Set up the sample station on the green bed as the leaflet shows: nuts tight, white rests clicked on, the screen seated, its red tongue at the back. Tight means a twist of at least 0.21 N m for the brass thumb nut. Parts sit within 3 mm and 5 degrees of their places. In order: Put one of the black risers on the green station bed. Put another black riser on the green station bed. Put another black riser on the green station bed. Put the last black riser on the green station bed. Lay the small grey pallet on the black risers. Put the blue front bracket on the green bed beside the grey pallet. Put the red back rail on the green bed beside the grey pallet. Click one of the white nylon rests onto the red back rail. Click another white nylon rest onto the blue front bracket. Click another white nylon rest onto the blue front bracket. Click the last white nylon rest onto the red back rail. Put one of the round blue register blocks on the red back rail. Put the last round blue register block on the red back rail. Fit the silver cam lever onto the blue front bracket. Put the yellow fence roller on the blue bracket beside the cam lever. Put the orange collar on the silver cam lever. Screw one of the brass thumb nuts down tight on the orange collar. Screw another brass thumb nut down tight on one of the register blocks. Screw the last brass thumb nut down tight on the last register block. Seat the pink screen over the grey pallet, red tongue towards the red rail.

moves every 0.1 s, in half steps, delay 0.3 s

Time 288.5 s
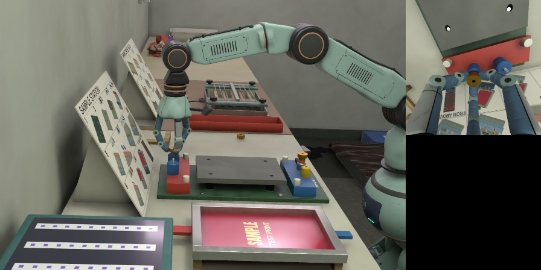C518 R485618594500600500431500427021t500482646i517510646m485509646e571546606

R498504496500612500500
R498504496500612500500t500512494m516496493
R498504496500614500500
R496504496500612500500
R496504498502614500500
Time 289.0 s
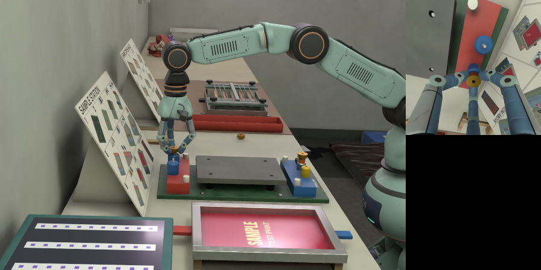C518 R486618594500600500405500532021t500482646i516510646m484509646e571546606

R496504498502614500500
R496504498500612500500
R496504500500612502500
R498504500502612502500
R498504500502612500500
